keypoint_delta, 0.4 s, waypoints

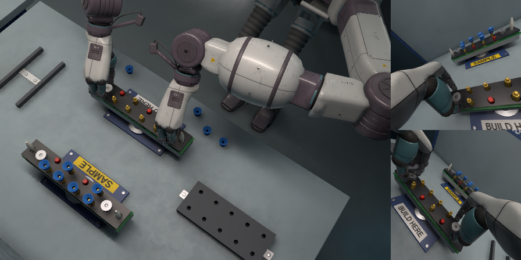R -235 955 616, -2 100 2, -28 1 -96, 15, tips 19 33 153, 23 83 155, 9 54 90. L -50 955 481, -1 100 0, 28 1 96, 19, tips 20 -31 154, 23 -86 155, 8 -54 92. Base. Camera 1058, 2 89 45, 100 -2 0

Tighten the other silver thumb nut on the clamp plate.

R498501501493500483514500511t502511498i501490497m500499499 L498500502492499479514499514t502491498i501509498m500500500 B500500500
